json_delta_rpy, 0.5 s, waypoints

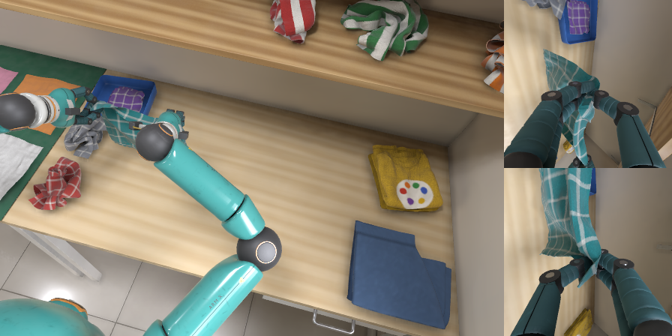R 625 -116 1130, 71 18 -68, 68 4 73, 0, tips 0 -2 144, 12 2 147, -12 3 148. L 621 106 1135, 74 -11 -66, 67 2 74, 0, tips 0 6 146, 12 1 144, -12 -6 149. Base. Camera 109 -404 1842, 53 8 -84, 25 -97 6

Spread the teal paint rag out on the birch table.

{"right": {"position": {"x": 35.5, "y": -1.6, "z": -15.1}, "rotation": {"roll": 0.0, "pitch": -0.4, "yaw": -0.7}, "thumb": {"thumb_x": 0.0, "thumb_y": 26.9, "thumb_z": -19.0}, "index": {"index_x": 0.0, "index_y": -22.8, "index_z": -14.4}, "middle": {"middle_x": 0.0, "middle_y": -26.1, "middle_z": -15.9}}, "left": {"position": {"x": 35.2, "y": 0.4, "z": -14.9}, "rotation": {"roll": 0.8, "pitch": 0.0, "yaw": 0.6}, "thumb": {"thumb_x": 0.0, "thumb_y": -30.6, "thumb_z": -20.2}, "index": {"index_x": 0.0, "index_y": 16.8, "index_z": -10.1}, "middle": {"middle_x": 0.0, "middle_y": 28.3, "middle_z": -16.4}}}
